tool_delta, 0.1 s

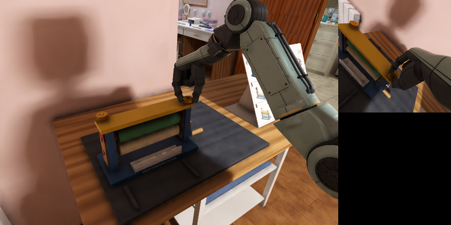R 64 277 564, 0 100 0, -74 0 67, 6, tips 7 38 149, 33 72 150, 8 54 83, -13 51 75. Base. Camera 474, 1 51 86, 100 -2 0

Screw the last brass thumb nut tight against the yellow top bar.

R500500500500500500495t514508497i492493497m500500500r500500500 B500500500
